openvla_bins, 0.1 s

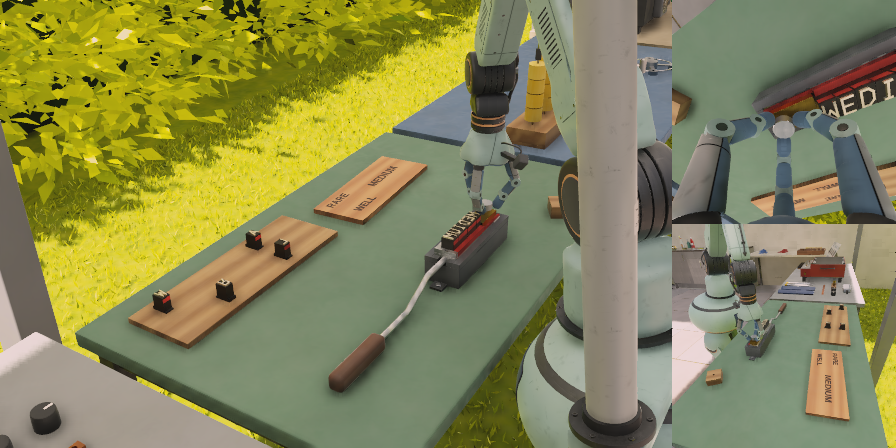R 278 -40 1428, 6 87 48, -100 5 4, 25, tips 0 -21 145, 18 10 146, -18 10 145. Base. Camera 745, -5 -88 -48

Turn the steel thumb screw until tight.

128 128 128 128 95 109 45 128 128 128 128 128 128 128 128 128 128 128 128
